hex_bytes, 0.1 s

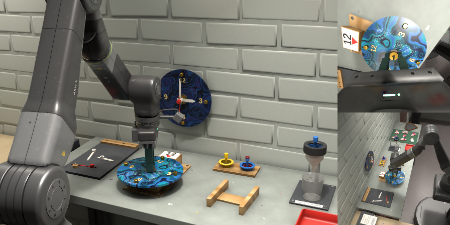R -74 585 1226, 0 100 0, -5 0 -100, 24. Base. Camera 649, -1 33 94, 100 4 0

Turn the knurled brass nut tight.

8038048027FC7FFA79D3A800800800
